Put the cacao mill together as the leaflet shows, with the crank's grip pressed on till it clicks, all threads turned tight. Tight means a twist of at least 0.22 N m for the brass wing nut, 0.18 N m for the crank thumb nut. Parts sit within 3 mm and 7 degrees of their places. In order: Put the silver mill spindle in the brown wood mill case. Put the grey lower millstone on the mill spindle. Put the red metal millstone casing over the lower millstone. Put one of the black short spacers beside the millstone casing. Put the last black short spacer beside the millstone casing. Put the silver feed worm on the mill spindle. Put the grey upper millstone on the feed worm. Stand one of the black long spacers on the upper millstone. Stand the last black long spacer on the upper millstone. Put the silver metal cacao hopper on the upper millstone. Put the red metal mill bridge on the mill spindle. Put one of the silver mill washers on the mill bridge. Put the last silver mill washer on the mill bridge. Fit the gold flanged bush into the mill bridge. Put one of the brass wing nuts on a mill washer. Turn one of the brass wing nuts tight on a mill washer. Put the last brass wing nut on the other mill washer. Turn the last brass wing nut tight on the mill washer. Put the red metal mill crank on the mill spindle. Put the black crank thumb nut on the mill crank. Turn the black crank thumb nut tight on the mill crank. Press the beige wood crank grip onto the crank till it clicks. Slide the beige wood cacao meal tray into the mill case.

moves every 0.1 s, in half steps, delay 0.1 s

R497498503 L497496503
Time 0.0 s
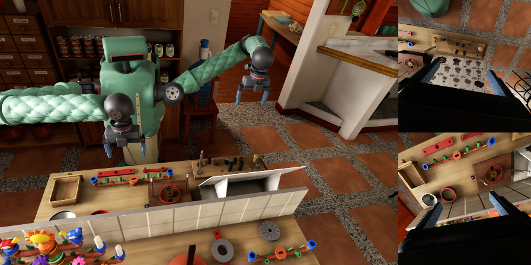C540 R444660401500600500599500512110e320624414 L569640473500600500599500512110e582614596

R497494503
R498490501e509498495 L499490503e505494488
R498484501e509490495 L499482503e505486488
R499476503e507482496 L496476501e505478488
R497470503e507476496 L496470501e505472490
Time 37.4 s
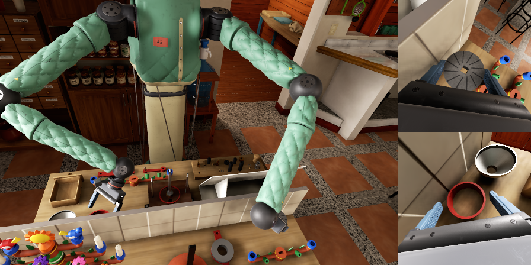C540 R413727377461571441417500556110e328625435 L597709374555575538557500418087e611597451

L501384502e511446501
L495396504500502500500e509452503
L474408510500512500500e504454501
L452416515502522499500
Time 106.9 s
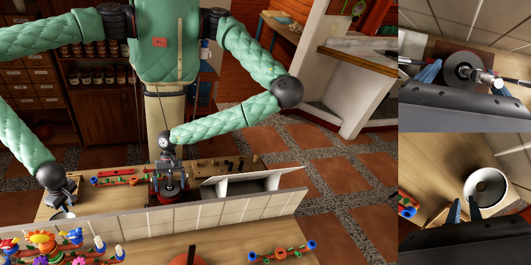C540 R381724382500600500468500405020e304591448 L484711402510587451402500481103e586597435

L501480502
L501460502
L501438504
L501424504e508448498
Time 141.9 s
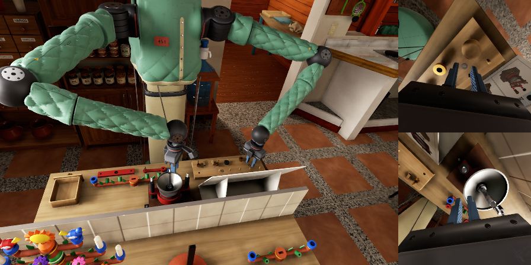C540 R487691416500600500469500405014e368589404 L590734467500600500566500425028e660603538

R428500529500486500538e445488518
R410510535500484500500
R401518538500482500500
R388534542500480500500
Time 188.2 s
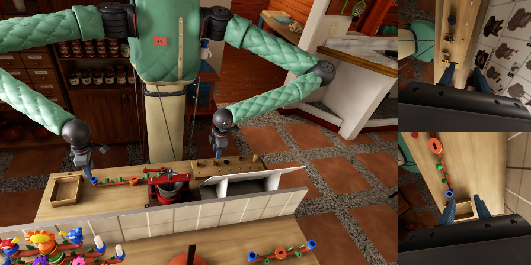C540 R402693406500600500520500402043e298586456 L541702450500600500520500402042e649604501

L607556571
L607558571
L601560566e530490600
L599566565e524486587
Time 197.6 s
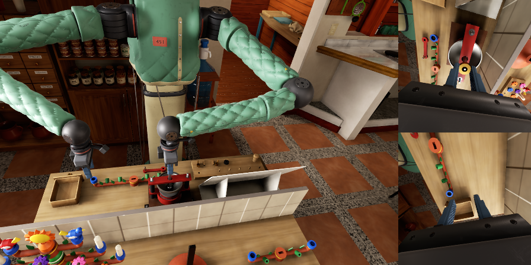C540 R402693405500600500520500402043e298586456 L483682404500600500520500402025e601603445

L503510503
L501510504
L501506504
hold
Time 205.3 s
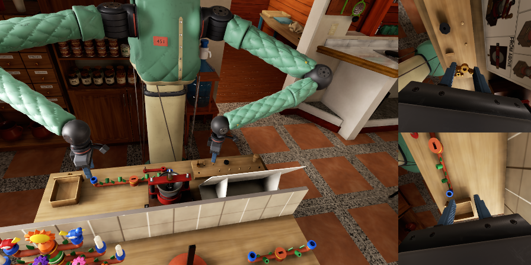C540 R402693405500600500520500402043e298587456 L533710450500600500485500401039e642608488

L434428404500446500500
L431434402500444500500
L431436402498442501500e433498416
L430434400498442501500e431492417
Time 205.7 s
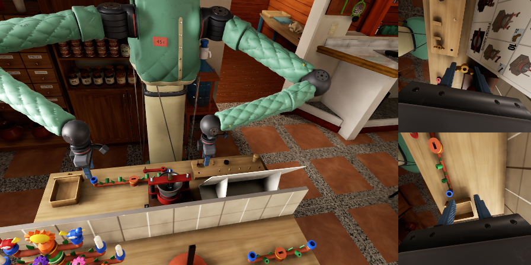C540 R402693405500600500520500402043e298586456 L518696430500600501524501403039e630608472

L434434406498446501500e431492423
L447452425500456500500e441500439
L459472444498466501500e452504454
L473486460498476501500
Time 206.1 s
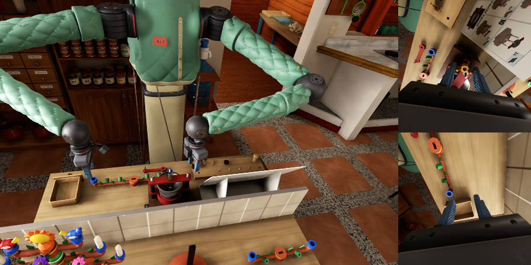C540 R402693405500600500520500402043e298586456 L506685411500600501556500417039e619606460

L482492470498482501500
L488500483500488500500
L496506493500494500500
L500508500
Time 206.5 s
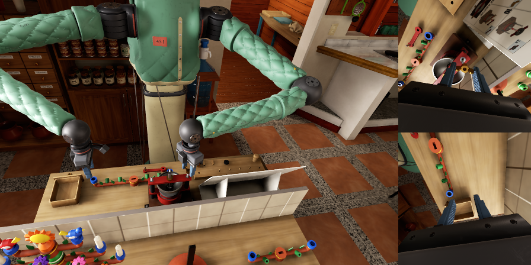C540 R402693406500600500520500402043e298586456 L502684406500600500566500425039e615608457

L501508502
L501504502
hold
hold
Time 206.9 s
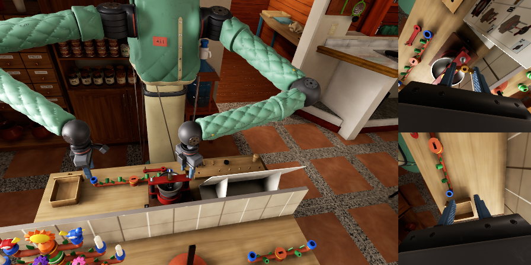C540 R402693406500600500520500402043e298586456 L501686405500600500566500425039e615608457

L501498504
hold
hold
L503498503
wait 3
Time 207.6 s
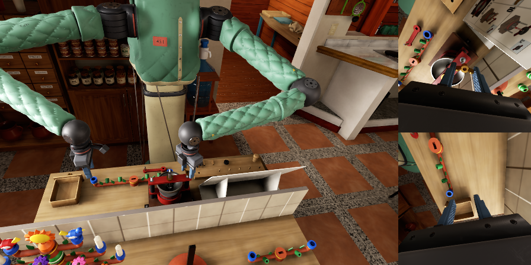C540 R402693405500600500520500402043e298586456 L502686405500600500566500425039e615608457

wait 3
L502498506
L503498510
L502500512
L502500512
L501502510
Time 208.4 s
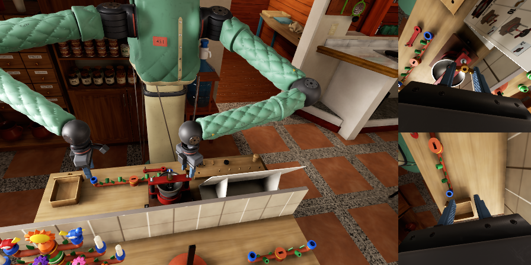C540 R402693406500600500520500402043e298586456 L502687407500600500566500425039e615609458

L502504508
L501508504
L501508504
L501508502
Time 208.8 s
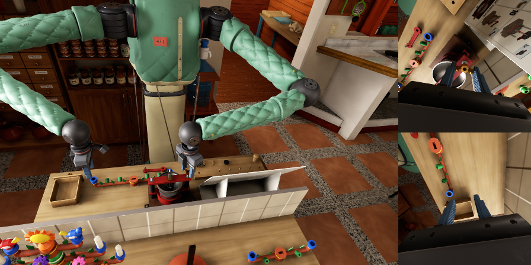C540 R402693406500600500520500402043e298586456 L502689408500600500566500425039e615610458

L501508502
L503508503
L503508503
L503508501
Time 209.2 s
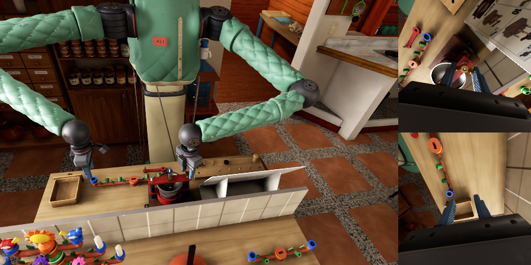C540 R402693405500600500520500402043e298586456 L502691408500600500566500425039e615611458

L501508504
L501506504
hold
hold
L501498502
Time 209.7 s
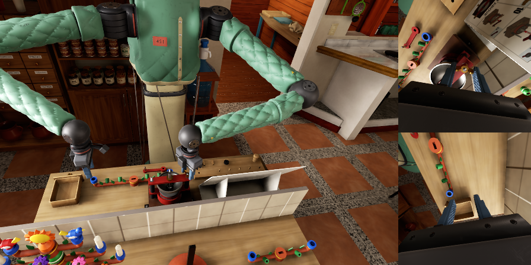C540 R402693406500600500520500402043e298586456 L502692407500600500566500425039e615612458

hold
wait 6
L501498504500500500510
L501498502500500500507
hold
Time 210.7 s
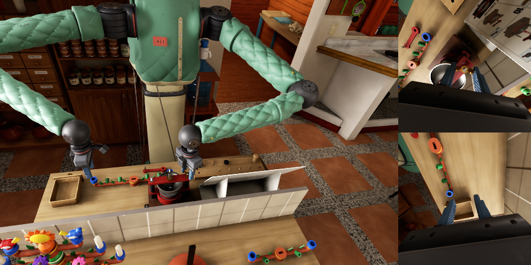C540 R402693405500600500520500402043e298586456 L502692408500600500566500425048e615612458

hold
L501496502
L489490493
L479488488
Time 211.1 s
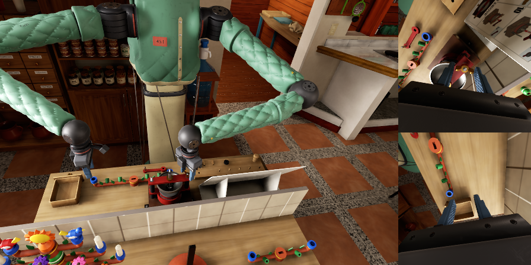C540 R402693406500600500520500402043e298586456 L501692407500600500566500425046e614612457

L471488495
L470492510
L472494524498502501500
L477496533498504501500
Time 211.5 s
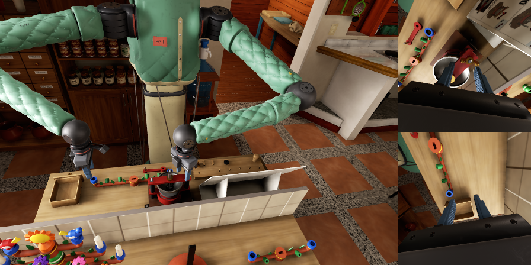C540 R402693405500600500520500402043e298586456 L495690407500600500566500425046e610612454

L489498537500506500500
L498498539
L512498538500502500500
L525498532500502500500e519496515
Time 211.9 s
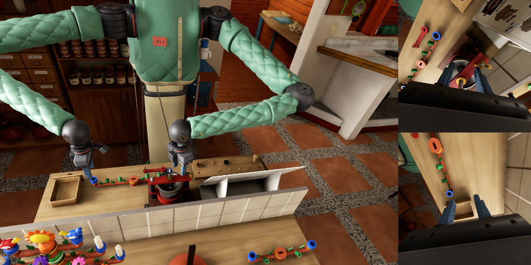C540 R402693406500600500520500402043e298586456 L493690414500600500563500423046e611613455

L536498526500504500500e524490517
L540498514
L538498500500502500500
L529498485500504500500
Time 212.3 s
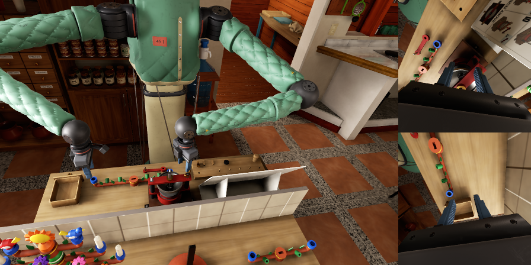C540 R402693406500600500520500402043e298586456 L500690418500600500562500421046e617611460

L516498472
L504498467500502500500
L487498466500502500500
L474498472500502500500
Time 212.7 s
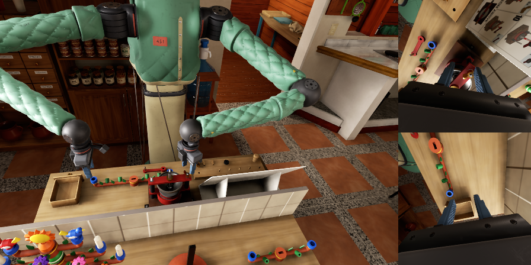C540 R402693406500600500520500402043e298586456 L502690412500600500560500420045e616611459

L465496484500504500500
L461496498
L469496514498504501500
L479498528
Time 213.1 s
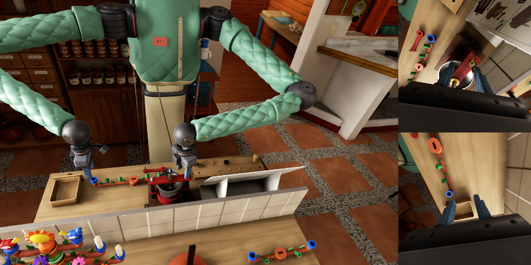C540 R402693405500600500520500402043e298586456 L495690409500600501558500419046e610612454

L495498537498502501500e497502499
L507498542500504500500
L522498537
L534498529
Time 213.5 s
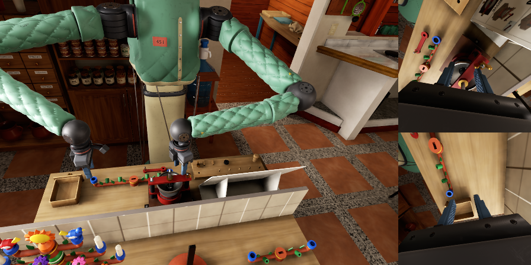C540 R402693406500600500520500402043e298586456 L494690415500600500556499417047e613612456

L541498516500502500500
L540498502500504500500
L531498486
L519500475502502499500
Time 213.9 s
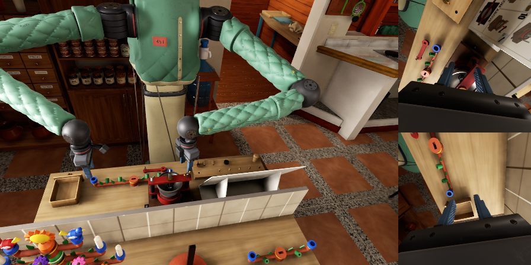C540 R402693406500600500520500402043e298586456 L501690417500600500554500416045e618611460

L504498467500502500500
L489498466500502500500
L476498472500502500500
L465496482500504500500e460502467
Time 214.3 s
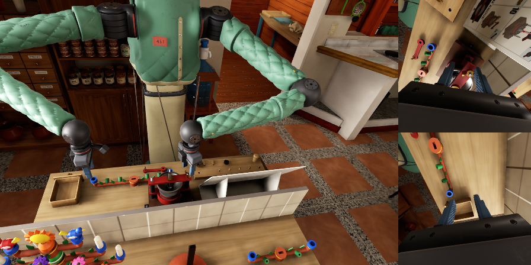C540 R402693405500600500520500402043e298586456 L501691411500600501553501415046e615611458

L461496498498504501500e463500470
L466496511498504501500e472506479
L479498526e484508490
L492496534498504501500
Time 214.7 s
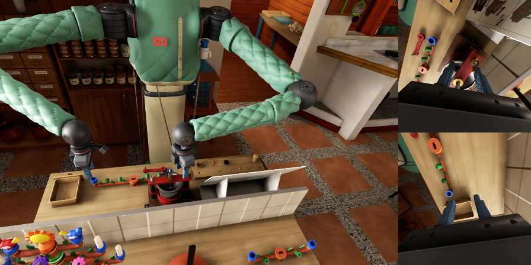C540 R402693405500600500520500402043e298586456 L494691410500600500551500414047e610611454

L508496539
L522498537500502500500
L533498529502502499500
L542500518502504499500
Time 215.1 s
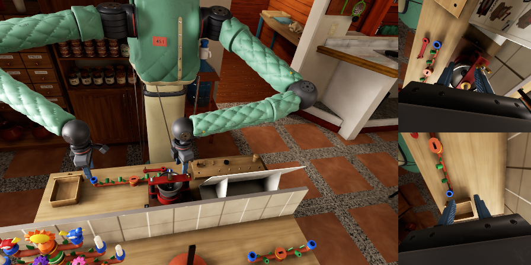C540 R402693406500600500520500402043e298586456 L496690417500600499549499413046e614611457

L540498502
L536498487500502500500
L521498474500502500500
L507498468
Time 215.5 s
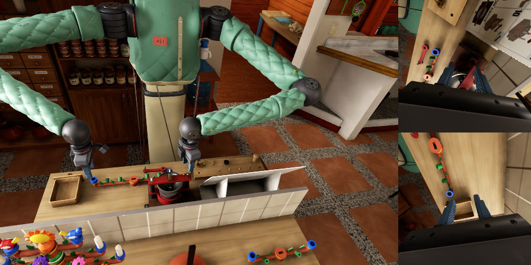C540 R402693406500600500520500402043e298586456 L503691416500600500547500412045e619610461

L490498468500502500500
L476498472500504500500
L465498484
L461496496498504501500e463502470
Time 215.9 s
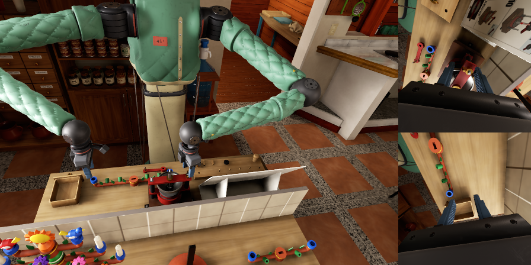C540 R402693405500600500520500402043e298586456 L501691410500600501545501411046e614610457

L464496512
L476496522498504501500
L490498535
L504498539500504500500
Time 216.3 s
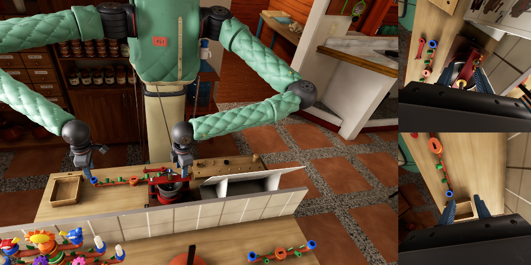C540 R402693405500600500520500402043e298586456 L494691412500600500543500410047e611610454

L520498538
L533498529500504500500
L541498516
L540498506
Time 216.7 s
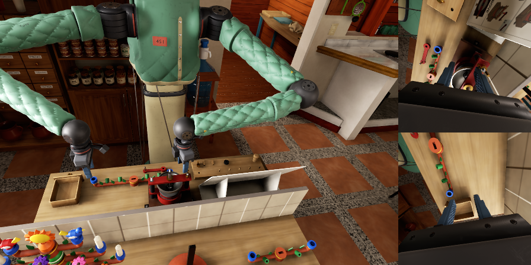C540 R402693406500600500520500402043e298586456 L498691418500600499540499409046e616610459

L525498500
L513498500
L503498501500502500500
hold
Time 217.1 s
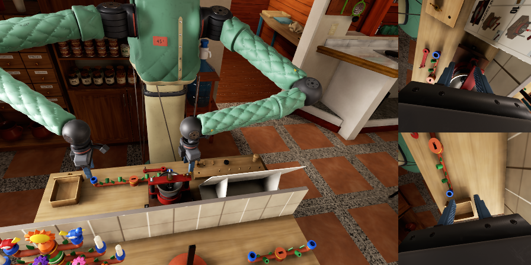C540 R402693406500600500520500402043e298586456 L502691418500600500540500409046e618610461

L501498502500500500500
L502498499
L509498489
L514498479500502500500
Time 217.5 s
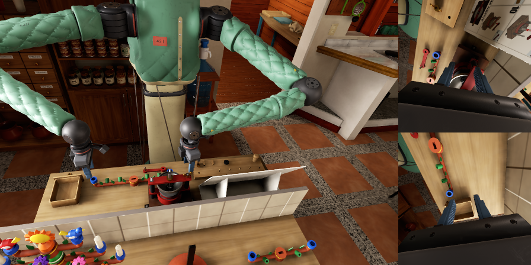C540 R402693406500600500520500402043e298586456 L503691418500600500540500408045e619610461

L507498470500504500500e489492487
L496498468
L478498471498504501500
L467498481
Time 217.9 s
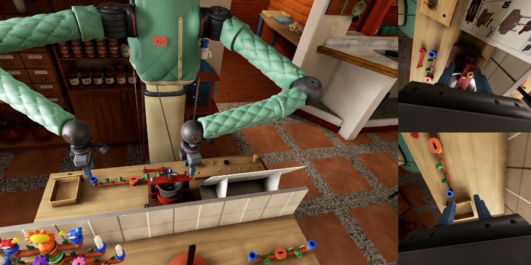C540 R402693406500600500520500402043e298586456 L503691412500600501538500408045e616608458

L461498496498504501500
L470498503
L508500498500502500500
L539504485500500500486
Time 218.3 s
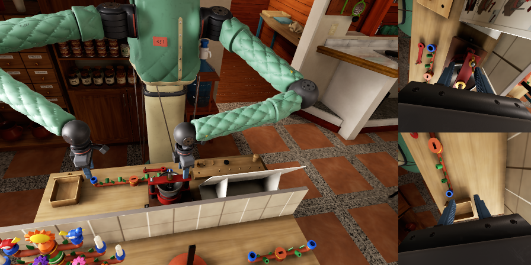C540 R402693405500600500520500402043e298586456 L496691410500600500536500407046e612609455

L538508488
L518512496
hold
hold
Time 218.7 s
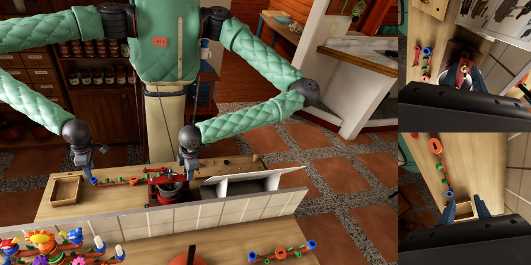C540 R402693406500600500520500402043e298586456 L502694408500600500536500407032e615610457

hold
L501498504500500500476
hold
L503498503
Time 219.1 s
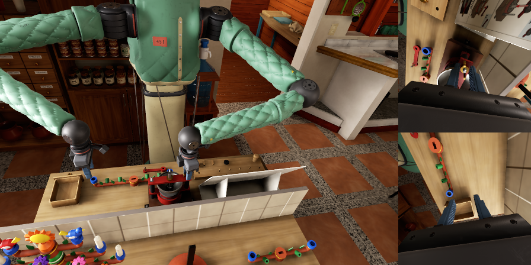C540 R402693405500600500520500402043e298586456 L502694407500600500536500407017e615610457

hold
hold
hold
L503498503500532500500e493488490
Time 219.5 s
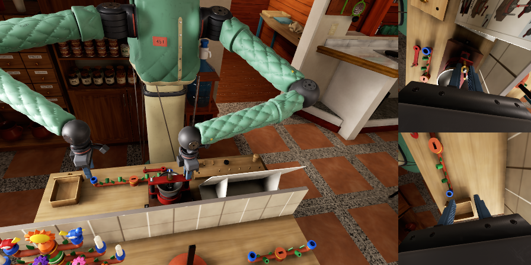C540 R402693406500600500520500402043e298586456 L502694407500600500536500407016e615610457

L503498503500564500500
L503498503500582500500
L503498501500582500500
L503498501500580500500e489478485
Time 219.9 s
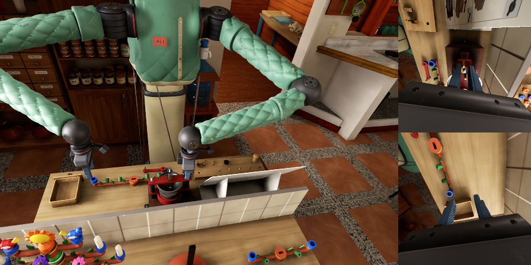C540 R402693406500600500520500402043e298586456 L502694408500600500486500401016e614606455

L503498501500582500500
L503498501500582500500
L503498501500582500500
L503498501498582501500e489476487
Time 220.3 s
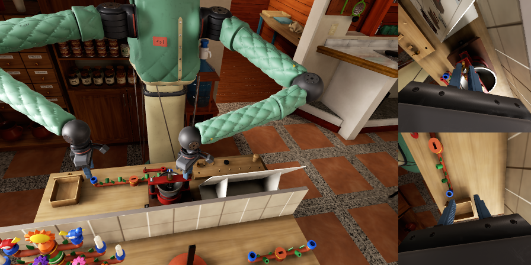C540 R402693406500600500520500402043e298586456 L502694408500600501440500420016e614602454

L503498501498582501500
L503498501498582501500
L501498502499582498500
L501498502499584498500
